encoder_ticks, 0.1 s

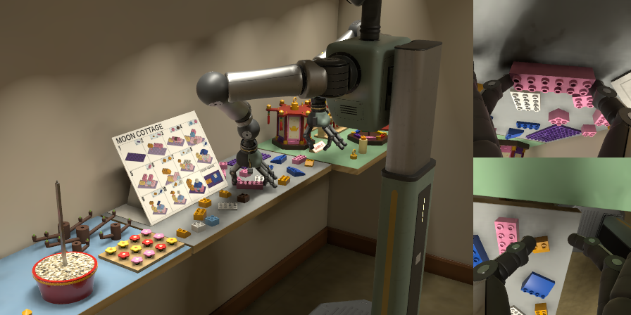R joints 105 52 -127 135 -66 -8 -23, 344 -248 852, -5 -1 -100, -98 -19 5, 37, tips 0 -29 145, 23 102 130, 0 27 146, -23 102 130. L joints 89 51 -120 126 -44 -21 6, 414 144 806, 16 -29 -94, 85 52 -1, 88, tips 0 54 145, 23 -91 139, 0 -52 147, -23 -91 139. Torso joints 725. Base. Camera -749 1889 1603, 54 -78 -32, -82 -57 0
3247,2636,600,3580,1292,1959,1782,37,0,-29,145,23,102,130,0,27,146,-23,102,130,3060,2624,683,3479,1546,1814,2118,88,0,54,145,23,-91,139,0,-52,147,-23,-91,139,725,0,0,2048

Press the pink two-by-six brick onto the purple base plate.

3247,2636,600,3581,1292,1959,1782,37,0,-29,145,23,102,129,0,26,146,-23,103,129,3062,2624,684,3480,1544,1816,2119,74,0,14,138,23,-86,141,0,5,131,-23,-86,141,725,0,0,2048
